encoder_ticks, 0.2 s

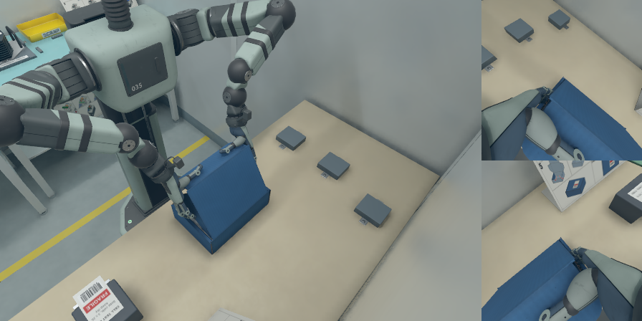R joints 122 37 45 128 34 17 75, 457 -79 976, 24 83 -51, 38 -56 -73, 81, tips 12 -31 89, 18 110 89, 3 110 91, -11 111 88. L joints 111 38 62 129 49 22 83, 451 65 976, 29 -81 -51, -34 -59 73, 81, tips 12 31 89, 18 -111 90, 3 -110 91, -11 -111 87. Torso joints 774. Base. Camera 890 -357 1710, -46 46 -76, 69 72 2
3432,2470,2563,3506,2430,2241,2899,81,12,-31,89,18,110,89,3,110,91,-11,111,88,3307,2486,2753,3519,2608,2301,2988,81,12,31,89,18,-111,90,3,-110,91,-11,-111,87,774,0,0,2048

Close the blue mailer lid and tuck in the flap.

3364,2493,2534,3569,2355,2447,2814,81,12,-31,89,18,109,90,4,110,91,-11,111,88,3250,2481,2715,3579,2564,2510,2961,81,12,31,89,18,-110,90,4,-110,92,-11,-111,87,774,0,0,2048
